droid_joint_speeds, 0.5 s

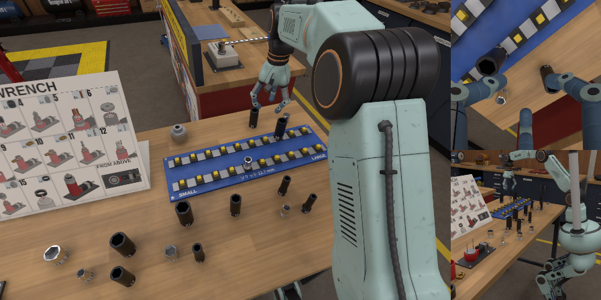R joints 14 30 64 3 75 -35, 562 -139 125, 1 0 -100, 93 36 0, 55, tips 0 -35 146, 31 18 146, -31 18 147. Torso joints 179. Base. Camera 52 185 565, 62 -21 -75, -32 -95 0

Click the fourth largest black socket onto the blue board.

[-0.10, 0.29, -0.45, -0.01, 0.15, -0.45, 0.61, 0.000, 0.000, 0.000, 0.000, 0.000, 0.000, 0.000, 0.000, 0.000, 0.000, 0.000, 0.000, 0.000]
